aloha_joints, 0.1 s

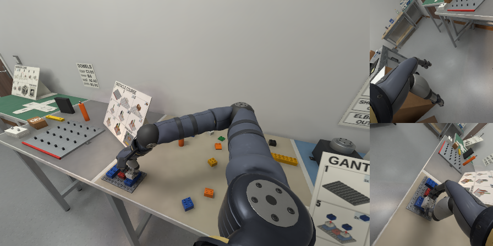R joints 93 73 -97 127 60 -60 51, 484 -260 53, 0 0 -100, 98 20 0, 25, tips 16 26 124, 23 66 125, 6 66 125, -10 43 56, -22 42 51. L joints 87 70 -59 124 76 -92 51, 471 287 208, 0 0 -100, -100 0 0, 96, tips 15 12 123, 23 -106 124, 6 -106 125, -10 -40 67, -21 -39 60. Torso joints 628. Base. Head -56 31. Camera 101 -74 501, 48 -70 -52, -82 -57 0
[1.525, 1.219, -1.023, 2.166, 1.325, -1.604, 0.881, 1.00, 0.015, 0.012, 0.123, 0.023, -0.106, 0.124, 0.006, -0.106, 0.125, -0.010, -0.040, 0.067, -0.021, -0.039, 0.060, 1.626, 1.270, -1.699, 2.213, 1.049, -1.045, 0.893, 0.26, 0.016, 0.026, 0.124, 0.023, 0.066, 0.125, 0.006, 0.066, 0.125, -0.010, 0.043, 0.056, -0.022, 0.042, 0.051, 0.628, 0.000, 0.000, 0.000, -0.969, 0.544]

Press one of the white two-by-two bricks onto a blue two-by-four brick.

[1.525, 1.218, -1.024, 2.166, 1.325, -1.604, 0.881, 1.00, 0.015, 0.012, 0.123, 0.023, -0.106, 0.124, 0.006, -0.106, 0.125, -0.010, -0.040, 0.067, -0.021, -0.039, 0.060, 1.613, 1.270, -1.704, 2.211, 1.032, -1.035, 0.899, 0.11, 0.021, 0.062, 0.109, 0.021, 0.046, 0.118, 0.005, 0.049, 0.118, -0.010, 0.044, 0.056, -0.021, 0.042, 0.051, 0.628, 0.000, 0.000, 0.000, -0.968, 0.544]
